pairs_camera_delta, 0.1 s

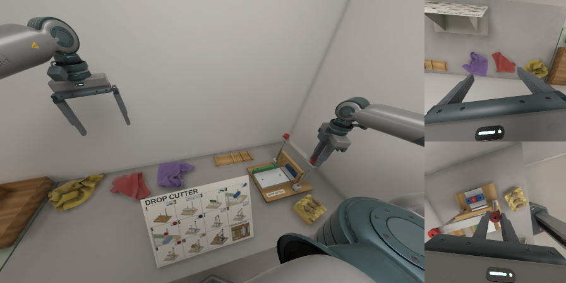R 474 87 647, 0 76 65, -17 64 -75, 31. L -380 -56 508, 0 77 64, -89 30 -35, 128. Base. Camera 1569, 0 -76 -64

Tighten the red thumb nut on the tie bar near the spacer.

R: position x=-1 y=+0 z=-1 rotation rx=-0.1 ry=+29.4 rz=+24.8 grip=-10 | L: position x=+0 y=+0 z=+0 | base forward=+0 left=+0 turn_left=+0.0
